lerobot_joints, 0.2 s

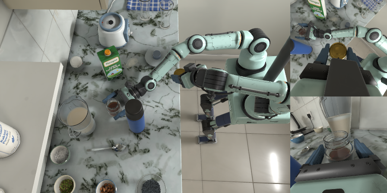R joints -9 76 38 49 -23 -14 143, 666 196 49, 79 60 -10, 60 -80 0, 94. L joints -7 -8 6 93 10 64 -52, 354 126 284, 37 -52 -77, -82 -58 0, 58. Torso joints 292. Camera 459 589 1092, 4 -41 -91, -100 -4 -2
{"right_j1.pos": -9.0, "right_j2.pos": 75.9, "right_j3.pos": 37.6, "right_j4.pos": 49.0, "right_j5.pos": -23.2, "right_j6.pos": -14.2, "right_j7.pos": 142.7, "right_grip.pos": 100, "left_j1.pos": -6.8, "left_j2.pos": -8.0, "left_j3.pos": 5.8, "left_j4.pos": 92.8, "left_j5.pos": 9.8, "left_j6.pos": 64.2, "left_j7.pos": -51.5, "left_grip.pos": 61, "t1.pos": 292.4}

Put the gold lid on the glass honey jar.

{"right_j1.pos": -9.0, "right_j2.pos": 75.9, "right_j3.pos": 37.6, "right_j4.pos": 49.0, "right_j5.pos": -23.1, "right_j6.pos": -14.2, "right_j7.pos": 142.7, "right_grip.pos": 57, "left_j1.pos": -6.8, "left_j2.pos": -8.0, "left_j3.pos": 5.8, "left_j4.pos": 92.8, "left_j5.pos": 9.8, "left_j6.pos": 64.2, "left_j7.pos": -51.5, "left_grip.pos": 51, "t1.pos": 292.4}
